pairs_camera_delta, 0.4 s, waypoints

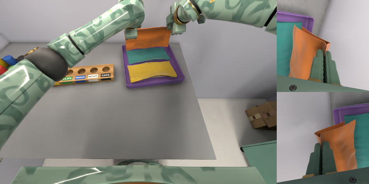R 156 -329 558, -10 -24 97, 12 96 25, 2. L -46 -300 541, -12 -24 96, -11 -96 -25, 2. Base. Head 0 57. Camera 1266, 0 -54 -84

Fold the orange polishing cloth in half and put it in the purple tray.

R: position x=-5 y=-27 z=+38 rotation rx=+4.3 ry=-0.5 rz=+0.2 grip=-2 | L: position x=-5 y=-29 z=+38 rotation rx=+4.3 ry=-0.3 rz=+0.2 grip=-2 | base forward=+0 left=-1 turn_left=+0.0 | head pan=-0.5 tilt=-0.1
